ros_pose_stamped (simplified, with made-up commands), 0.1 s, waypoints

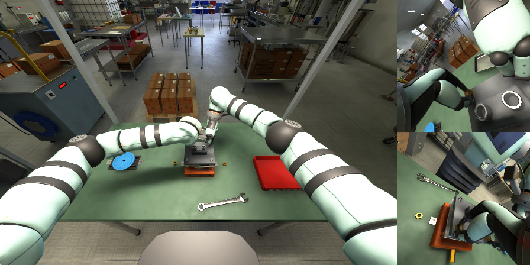R 506 -55 121, -1 -1 -100, -90 43 0, 8, tips 12 25 105, 13 52 105, 6 38 53. L 506 51 122, 0 0 -100, -96 -29 0, 7, tips 16 -26 104, 13 -53 106, 6 -37 52. Base. Head 0 42. Camera 120 0 599, 69 0 -73, 0 -100 0
right_pose: {position: {x: 0.5057, y: -0.0549, z: 0.1215}, orientation: {x: 0.534, y: -0.846, z: 0.002, w: 0.005}}
right_gripper: {position: 0.0079}
right_thumb: {thumb_x: 0.0118, thumb_y: 0.0246, thumb_z: 0.1045}
right_index: {index_x: 0.0130, index_y: 0.0520, index_z: 0.1045}
right_middle: {middle_x: 0.0056, middle_y: 0.0382, middle_z: 0.0526}
left_pose: {position: {x: 0.5061, y: 0.0512, z: 0.1223}, orientation: {x: 0.802, y: -0.597, z: -0.001, w: 0.000}}
left_gripper: {position: 0.0068}
left_thumb: {thumb_x: 0.0156, thumb_y: -0.0260, thumb_z: 0.1040}
left_index: {index_x: 0.0127, index_y: -0.0532, index_z: 0.1056}
left_middle: {middle_x: 0.0056, middle_y: -0.0375, middle_z: 0.0525}
base: {forward: 0.0000, left: 0.0000, turn_left: 0.000}
head: {pan: 0.001, tilt: 0.733}

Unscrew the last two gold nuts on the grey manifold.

right_pose: {position: {x: 0.5042, y: -0.0547, z: 0.1231}, orientation: {x: 0.453, y: -0.892, z: 0.002, w: 0.004}}
right_gripper: {position: 0.0076}
right_thumb: {thumb_x: 0.0127, thumb_y: 0.0259, thumb_z: 0.1042}
right_index: {index_x: 0.0132, index_y: 0.0528, index_z: 0.1045}
right_middle: {middle_x: 0.0056, middle_y: 0.0382, middle_z: 0.0525}
left_pose: {position: {x: 0.5063, y: 0.0509, z: 0.1238}, orientation: {x: 0.745, y: -0.667, z: -0.001, w: 0.000}}
left_gripper: {position: 0.0071}
left_thumb: {thumb_x: 0.0154, thumb_y: -0.0250, thumb_z: 0.1039}
left_index: {index_x: 0.0129, index_y: -0.0525, index_z: 0.1052}
left_middle: {middle_x: 0.0055, middle_y: -0.0376, middle_z: 0.0534}
base: {forward: 0.0009, left: 0.0005, turn_left: 0.000}
head: {pan: -0.006, tilt: 0.733}
